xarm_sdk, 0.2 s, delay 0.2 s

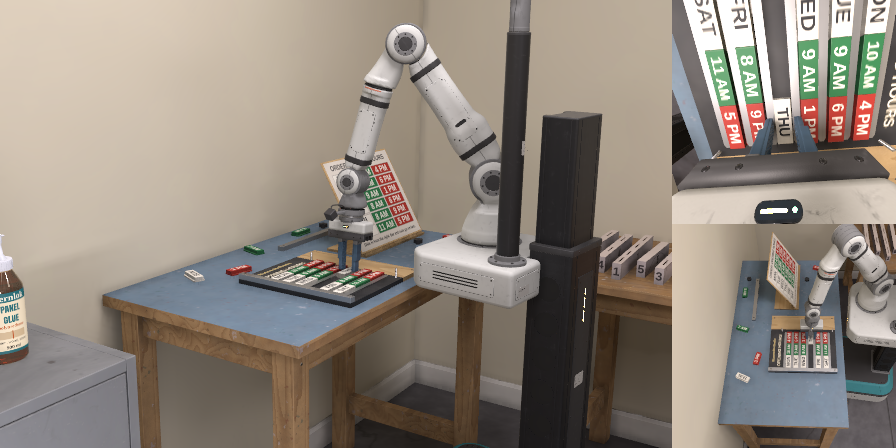R 352 215 37, -1 9 -100, 99 12 0, 29. Base. Camera -1015 1860 669, 63 -74 -24, -76 -65 0
arm.set_servo_cartesian([351.8, 214.6, 36.9, -179.9, -5.0, 96.9])
arm.set_gripper_position(224)
base.move(0.0, 0.0, 0.0)

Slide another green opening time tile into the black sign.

arm.set_servo_cartesian([420.4, 181.0, 53.8, -181.3, -3.7, 107.6])
base.move(0.2, 0.0, 0.0)
